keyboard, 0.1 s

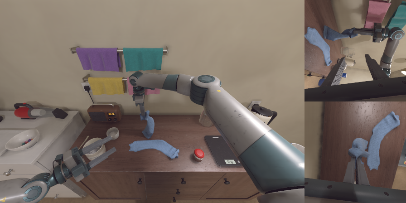R -63 480 539, 8 100 3, 0 3 -100, 5. L -200 457 285, 75 5 66, -13 -97 22, 64. Base. Head 0 35. Camera 803, 0 58 82, 100 0 0

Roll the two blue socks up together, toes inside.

R> a4 r13 s6 l1
